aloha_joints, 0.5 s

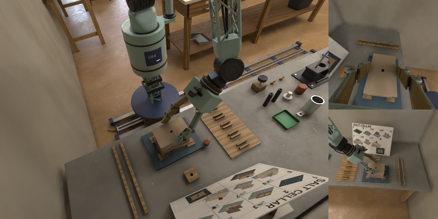R joints -4 48 110 115 -49 -30, 761 -177 919, 0 -69 -73, -100 0 0, 101. Torso joints 155. Camera 1120 -336 1575, -57 21 -79, 43 90 -7
[-0.075, 0.839, 1.915, 2.010, -0.856, -0.522, 0.58, 0.155]

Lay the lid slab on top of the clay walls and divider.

[-0.076, 0.845, 1.918, 2.002, -0.852, -0.508, 0.51, 0.155]
